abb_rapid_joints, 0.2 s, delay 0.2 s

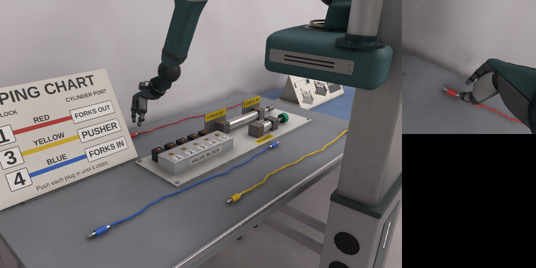R joints -8 78 81 -19 27, 685 115 906, 6 28 -96, 97 -23 -1, 13, tips 15 27 125, 15 66 125, 6 44 74. Torso joints 900. Base. Camera -290 907 1403, 59 -70 -41, -76 -65 1
MoveAbsJ [-7.8,77.7,81.0,-18.5,27.0], vmax, fine, tool0;
g_MoveTo 12.7;
Set_thumb [14.8,27.2,124.5];
Set_index [14.9,66.0,125.2];
Set_middle [6.2,43.8,74.3];
Set_torso [900.1];
Set_base [0.0,0.0,0.0];

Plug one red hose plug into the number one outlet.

MoveAbsJ [-8.2,78.5,80.4,-18.9,27.1], vmax, fine, tool0;
g_MoveTo 12.6;
Set_thumb [14.7,26.9,124.5];
Set_index [14.7,66.6,125.2];
Set_middle [6.1,43.7,74.2];
Set_base [0.1,0.0,0.0];
